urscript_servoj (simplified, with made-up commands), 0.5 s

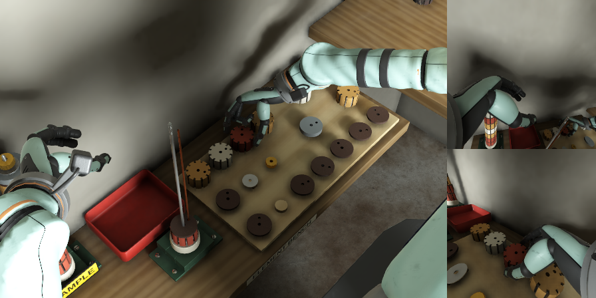R joints 36 39 -41 64 113 -42 -2, 541 -175 34, -16 62 -77, 97 26 1, 35, tips 13 6 105, 13 72 106, 5 36 62. L joints 27 45 4 126 91 -85 91, 469 181 381, 8 -81 -57, -100 -9 -1, 40, tips 13 -13 104, 18 -65 105, 4 -66 105. Torso joints 267. Base. Camera 32 378 949, 44 -43 -79, -71 -70 -2
right: servoj([0.6300, 0.6759, -0.7190, 1.1173, 1.9667, -0.7247, -0.0327])
right: rq_move(144)
right: set_thumb([0.013, 0.006, 0.105])
right: set_index([0.013, 0.072, 0.106])
right: set_middle([0.005, 0.036, 0.062])
left: servoj([0.4758, 0.7783, 0.0745, 2.2044, 1.5900, -1.4907, 1.5829])
left: rq_move(130)
left: set_thumb([0.013, -0.013, 0.104])
left: set_index([0.018, -0.065, 0.105])
left: set_middle([0.004, -0.066, 0.105])
set_torso([0.267])
set_base([0.000, 0.000, 0.0000])

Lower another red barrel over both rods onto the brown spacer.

right: servoj([0.6301, 0.6766, -0.7193, 1.1180, 1.9658, -0.7241, -0.0318])
right: rq_move(220)
right: set_thumb([0.014, 0.023, 0.103])
right: set_index([0.014, 0.054, 0.104])
right: set_middle([0.005, 0.036, 0.059])
left: rq_move(128)
left: set_thumb([0.012, -0.013, 0.104])
set_base([0.000, 0.000, -0.0001])
